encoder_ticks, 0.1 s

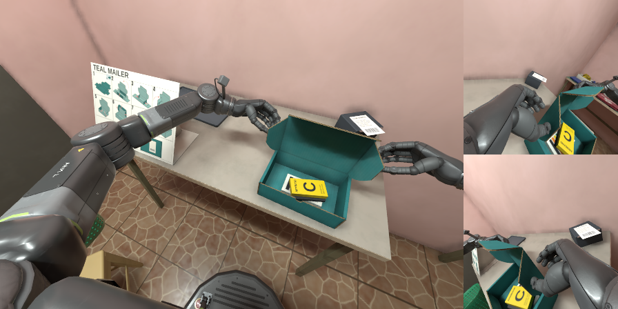R joints 19 60 -7 96 118 -54 11, 481 -288 978, -5 89 -45, 99 9 7, 31, tips 15 24 124, 21 70 126, 4 70 125, -12 71 122, -28 73 110. L joints 74 31 -74 68 140 -49 -6, 558 7 977, -46 -77 -45, -83 55 -8, 30, tips 15 -24 125, 21 -69 125, 4 -70 125, -12 -70 121, -27 -71 109. Torso joints 269. Base. Head 14 46. Camera 100 18 1356, 63 17 -76, 24 -97 -2
2264,2729,1965,3137,3392,1433,2169,31,15,24,124,21,70,126,4,70,125,-12,71,122,-28,73,110,2891,2400,1204,2817,3639,1486,1978,30,15,-24,125,21,-69,125,4,-70,125,-12,-70,121,-27,-71,109,269,0,0,2048,2207,2570

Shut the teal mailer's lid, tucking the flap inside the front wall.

2274,2710,1936,3187,3341,1490,2201,31,15,24,125,21,70,126,4,70,125,-12,71,122,-28,73,110,2879,2389,1203,2868,3612,1548,1990,31,15,-23,125,21,-70,125,3,-69,125,-12,-70,121,-27,-73,109,269,0,0,2048,2206,2569
